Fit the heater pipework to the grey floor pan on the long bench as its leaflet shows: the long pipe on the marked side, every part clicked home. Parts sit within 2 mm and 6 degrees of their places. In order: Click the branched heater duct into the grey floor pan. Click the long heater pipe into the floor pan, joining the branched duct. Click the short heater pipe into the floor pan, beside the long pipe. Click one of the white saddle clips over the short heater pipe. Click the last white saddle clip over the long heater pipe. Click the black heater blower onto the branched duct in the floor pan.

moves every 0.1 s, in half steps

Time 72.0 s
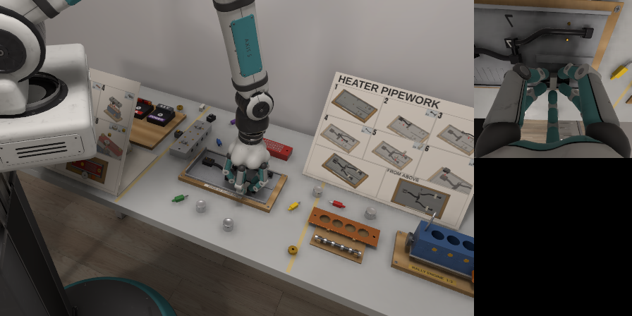C540 R512672437500600500524500403029t500475646i525492646m511515643r485520647l481493643e479513424

Rl499500501
Rl502501500
hold
Rm502503502
R500492498500502500500
R500480498502506500500
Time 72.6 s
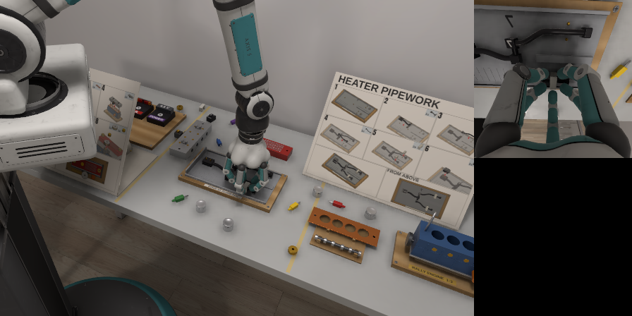C540 R512671437500600500523500403031t500475646i524492646m513517644r485520647l482493644e479513424

R498478498502508498500t500503500i497501500m502504504r503497500l495499503
R498486498t500507500i494502500m499499503r505494500l494499503
Rt500510500i491503500m497495502r506492500l495499502
Rt500511500i489503500m494491500r507491500
Rt500505500i492502500r504495499
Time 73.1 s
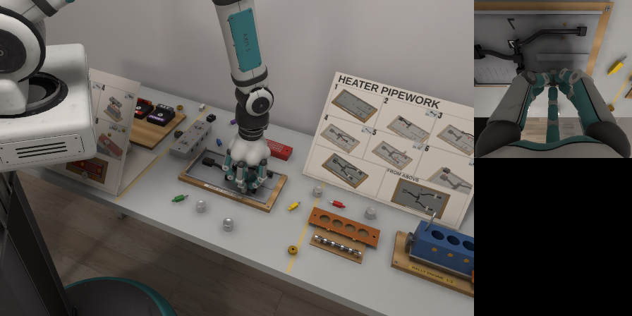C540 R512668437500600500520500402014t500486647i515495647m510514647r492511647l476492647e477511423

Rt500505500i495502500m496495499r503496499
Rt500501499i498501498m498498498r502497498l502501499
Rt500506497i492503495m495494496r505493496l509503497
Rt500501500i498501500m498498500r501499500l503501500
Rr500501501l504501501
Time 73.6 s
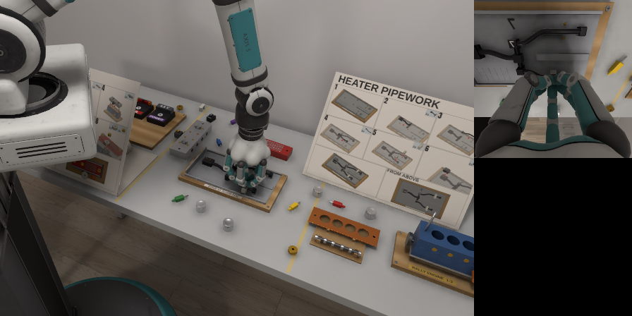C540 R512668437500600500520500402005t500490646i511497646m507510646r494506645l481494645e477511423

Rt500500501l505502502
Rl508503500
Rt500503498i495501497m497495497r503498498l503501498
Rt500501499i498500499m499498499r501501500l506502499
R498502498
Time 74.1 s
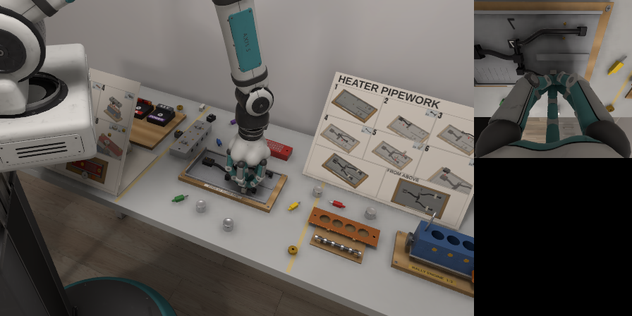C540 R512668437500600500520500402006t500489646i511497647m507510647r494508646l486495647e477511423

R498510498
R500516498t500501500
R500518498l503501499
R498524498
R497530497r499502502
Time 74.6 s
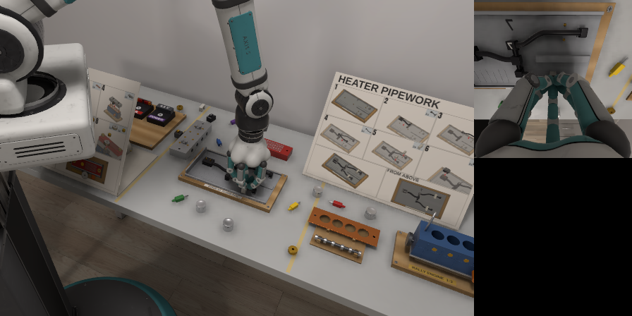C540 R513670437501600501520501402005t500490646i510498646m507511648r494508645l488496648e478512424

R497536495
R497544495t500499501i499499501
R497548495
Ri498499500m498496498r500501501l504501498
R506502499500500500500t500505498i492502496m494491494r504495497l511504494
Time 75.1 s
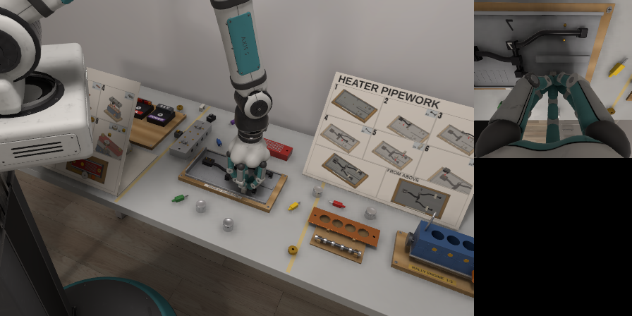C540 R513670437501600502520501402005t500490646i510498646m507510647r494508645l488496647e479513424

R504502499t500509494i486504491m490485489r508489492l517506489
Rt500512493i482505489m488483487r510487490l520507487
R498502498i484504489m489484488
Rm489484488
hold
R498500498
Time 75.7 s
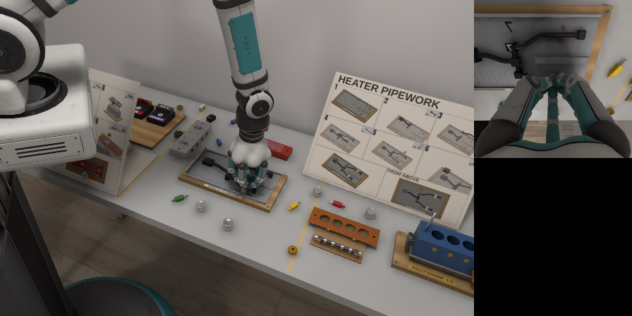C540 R513670438501600501520501402001t500492645i509498645m506509646r496505644l489496647e478512423

R498498498i485505490m488484488r508489491
R498496498t500508494i486504491m489486489r507490492l517506489
R498480498t500507496i488503493m491488491r505492494l515505491
R498462502500498500500t500505498i492502496m494491494r504496497l511504494
R490454520500484500500t500501499i496500497m497495496r501499499l507503496
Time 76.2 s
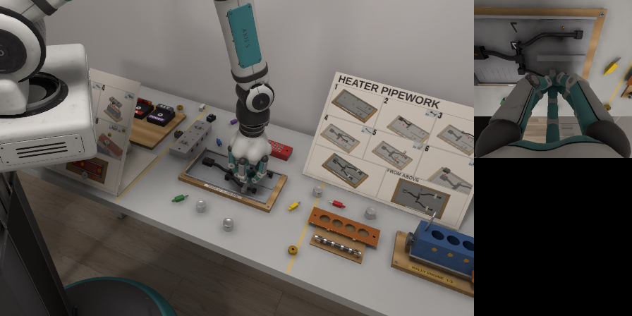C540 R513665438501600501522501402002t500491646i509498646m506509647r496505644l489496647e476509423

R481454543500466500500t500492500i506497499m503504498r495508501l496499498
R471460568500446498500t500484500i514495500m508511499r490514502l488496499
R464466584502434498500t500484501i514495501m508511500r490515502l487496499
R460472592502428498500t500490501r493510502l489497501
R462476594503426497500
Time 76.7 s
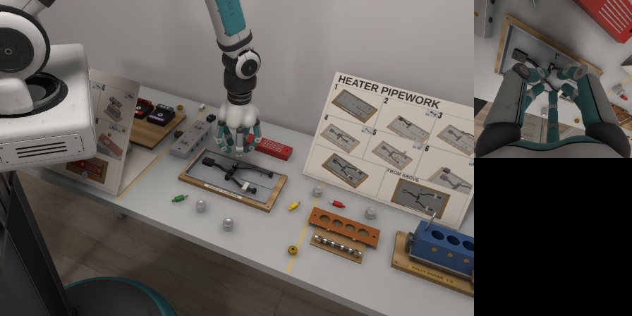C540 R505656459502600503570501429035t500474647i524492646m515520646r485520646l476492646e466502432

R459482596501426496500
R459486596501428496500
R459492596503428497500
R459498596503428497500
R459500596501428496500
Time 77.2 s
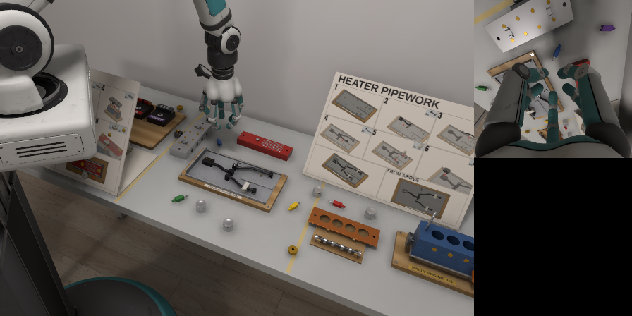C540 R494654486503600505599497490036t500474647i525492646m515521646r485521647l475492647e457503444

R459502596501428496500
R459504596501428496500
R459508596501428496500
R460512594501428494500
R462516594501428494500
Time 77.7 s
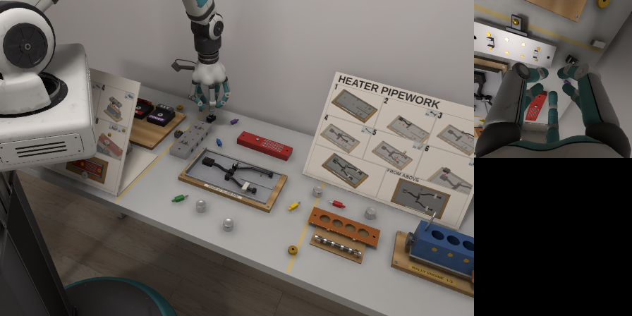C540 R484656513504600507584493554036t500474647i525492646m515521646r485521647l475492647e450510457

R462520592501428494500
R463524588501430494500
R466522575501440494500
R473520562501450494500
R481514543501464496500
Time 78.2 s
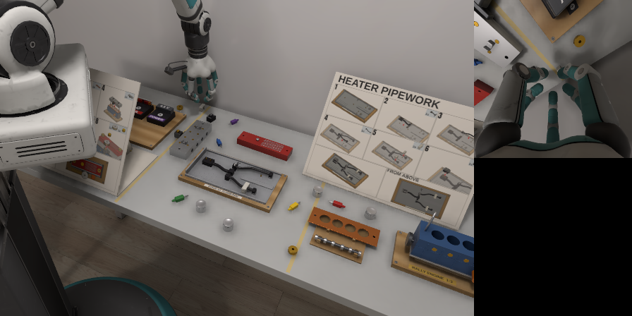C540 R475663534505600509541490590036t500474647i525492646m515521646r485521647l475492647e444521468

R488508526500478498500
R494502511500488498500
hold
R498498498
hold
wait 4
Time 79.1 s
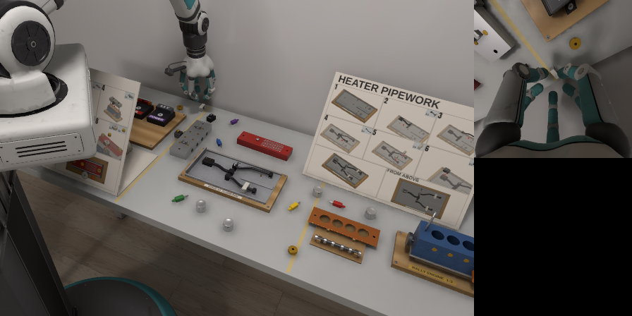C540 R474664537505599509534490593036t500474647i525492646m515521646r485521647l475492647e443524470

R503514505502502500500
R507532514
R507548514
R505552507500502500500
R502544502
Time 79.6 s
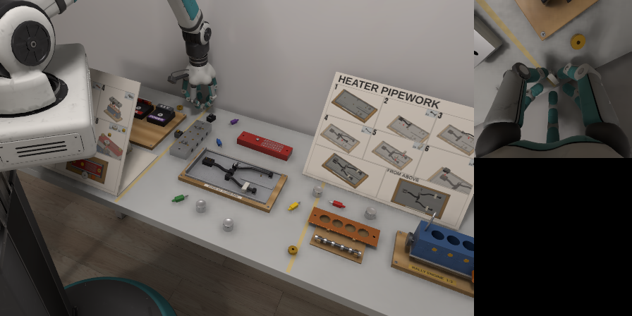C540 R476673539504599509536490593036t500474647i525492646m515521646r485521647l475492647e445533473

R500528500
R500512498
R500502498
hold
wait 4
Rt500504500i497501500m498498500r502497500l503501500
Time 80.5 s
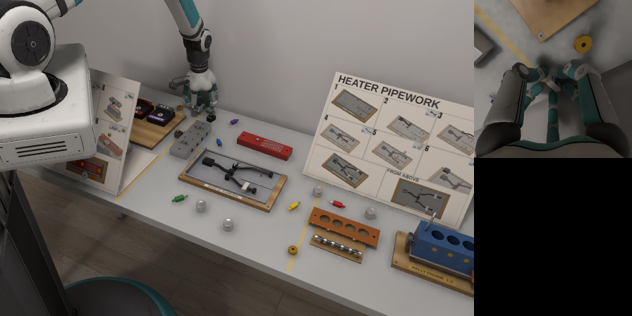C540 R476677540505599509536490593036t500474647i525492646m515521646r485521647l475492647e445536474

Rt500505500i494502500m496495500r503496500l507502500
Rt500505500i496501500m497496500r503496500l505502500
Rt500505500i495501500m497496500r503496500l505502500
Rt500505500i495501500m499498500r502498500l505502500
Rt500501499i499500499l501500499
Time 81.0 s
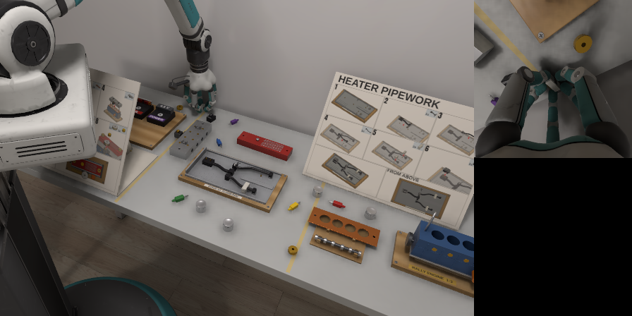C540 R476677540505599509536490593026t500480647i518494647m513517647r487517647l482494647e445536474

Rt500503498i496502498m496495497r504494497l504501497
Rt500504497i496502497m495494496r505494496l504501497
R493498492t500505498r505494496l504501498
R485496483m495497498r505497498
R480496477
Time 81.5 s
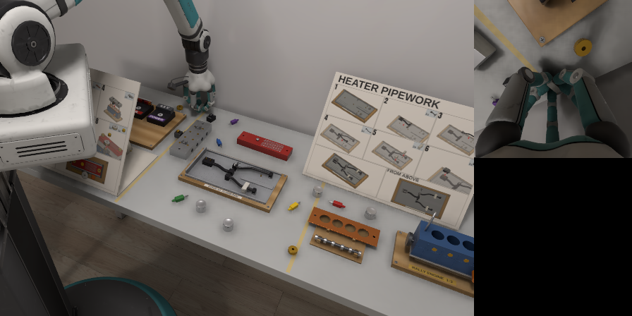C540 R476677539505599509536490593019t500483645i514496644m512513645r488513646l486496644e445535474

R482496478m494499498r506498498
R487498483t500501500m497499499r503499499
R494498491t500499500m500500499r500500499l499500500
Ri501500500m500501500
Rt500499500m500501500r500501500
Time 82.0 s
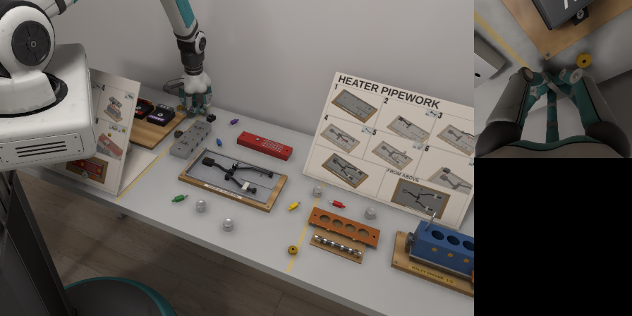C540 R472677535505599509536490593020t500483646i514496644m513513645r487514646l486496644e444533474

Rt500499500i502499500m500501500r500501500l498499500
Rt500498500i502499500m501502500r499502500
Rt500495500i504498500m503504500r498504500l496498500
Rt500496500m502504500
Rt500497500i504499501r499503500l496499501
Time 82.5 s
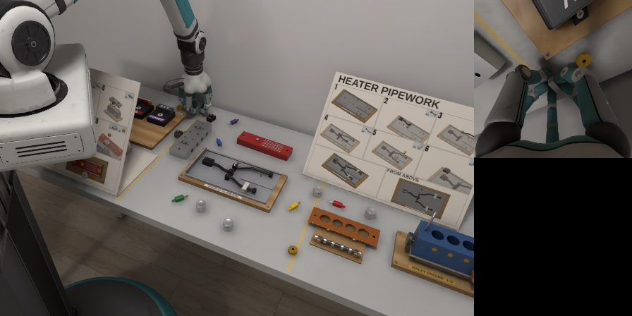C540 R472677535505599509536490593027t500479646i517494643m515516645r486517646l483494644e444533474

Rt500498501i504499502m500502501r500502501l495499502
Rt500498501i505499503m499502501r500502501l495499502
Rt500498501i504499502l496499502
Rm500501500r500501500
Rt500499500m500501500r500501500
hold
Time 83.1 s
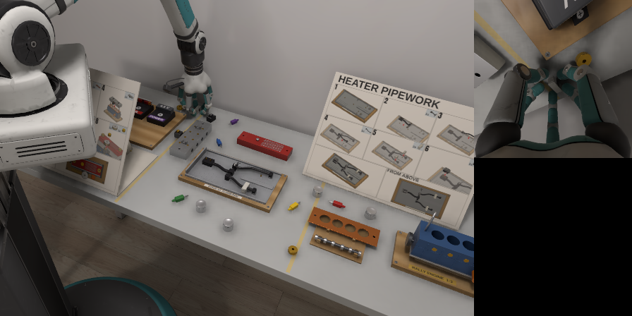C540 R472677535505599509536490593034t500475647i523493646m515520646r485520647l477493646e444533474

R499488496t500498500i502499500m501502500r499502500l498499500
R497472495
R499464496500490500500
R498468498496476499500
R500474500492460500500
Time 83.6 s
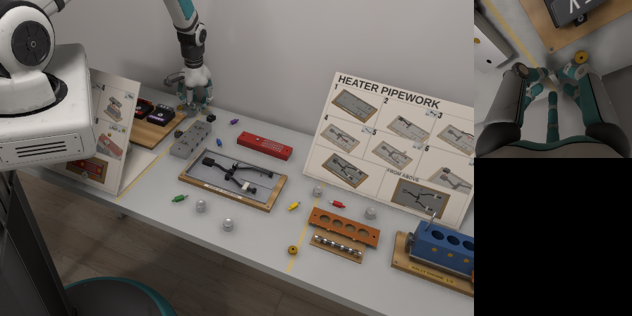C540 R472671535504600508524491597038t500473647i525492646m516522646r484522647l475492646e444528472

R500478502490448500500
R502482502490446500500
R500484500491450502500
R500488500493460503500
R500490500496472501500
